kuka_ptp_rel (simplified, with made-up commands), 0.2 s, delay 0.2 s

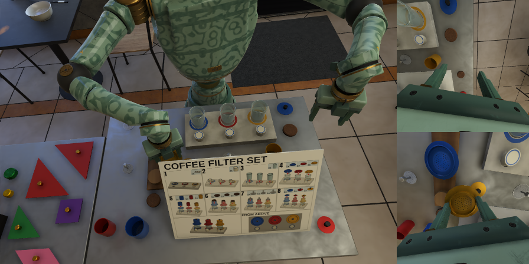R joints 82 47 -86 97 113 -104 72, 490 -252 106, 0 -1 -100, -18 98 -1, 59. L joints 89 39 -76 83 126 -123 58, 543 240 197, -1 0 -100, 47 88 -1, 72. Torso joints 369. Base. Camera 867 -176 838, -52 5 -85, 24 97 -9

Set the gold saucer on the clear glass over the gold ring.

R: PTP_REL {A1 2.62, A2 -5.29, A3 -1.55, A4 1.67, A5 2.00, A6 -0.86, A7 7.41}
R: GRIP(51.2)
